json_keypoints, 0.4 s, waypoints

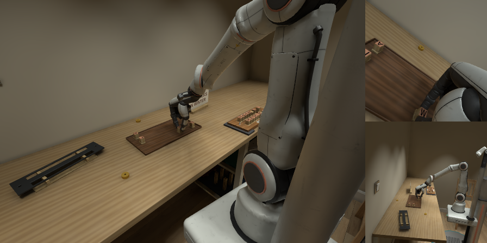R 564 -50 840, 0 0 -100, 99 13 0, 3, tips 22 48 176, 23 84 178, 9 63 99, -14 58 87, -31 57 79. Base. Camera -101 355 1264, 75 -48 -46, -54 -84 -2
{"arm": {"points": [563.7, -49.5, 960.0, 552.4, -51.5, 840.0, 575.6, -48.3, 840.0], "thumb": [21.6, 48.4, 176.3], "index": [22.5, 83.8, 177.6], "middle": [8.9, 62.5, 98.8], "ring": [-14.2, 58.1, 87.4], "little": [-30.6, 57.1, 79.2]}, "base": [0.0, 0.0, 0.000]}

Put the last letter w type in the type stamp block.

{"arm": {"points": [557.1, -91.8, 1000.2, 547.6, -93.4, 880.2, 567.4, -90.7, 880.2], "thumb": [22.5, 64.0, 171.8], "index": [24.6, 69.0, 173.2], "middle": [9.0, 62.7, 93.9], "ring": [-14.1, 59.5, 83.3], "little": [-30.0, 57.9, 75.8]}, "base": [-0.1, 0.0, 0.000]}
